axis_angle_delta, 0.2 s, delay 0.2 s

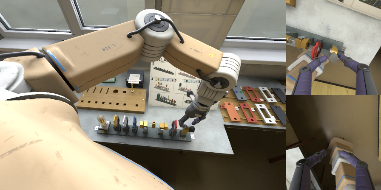R 277 -331 213, -1 0 -100, -95 -32 1, 35, tips 0 -26 146, 0 25 147. L 399 60 141, -1 0 -100, 82 -57 -1, 32, tips 0 25 146, 0 -24 147. Base. Head 41 50. Camera 75 48 651, 48 42 -77, 66 -75 0

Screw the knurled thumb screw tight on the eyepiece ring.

right position: 0.0 0.0 -0.1; rotation: -0.97 0.22 0.08 0.1; gripper: 3.5; thumb: 0.0 0.0 0.0; index: 0.0 0.0 0.0
left position: 0.0 -0.1 -0.1; rotation: 0.01 0.01 1.00 52.1; gripper: 3.2; thumb: 0.0 0.0 0.0; index: 0.0 0.0 0.0
base: 0.0 0.0 0.0
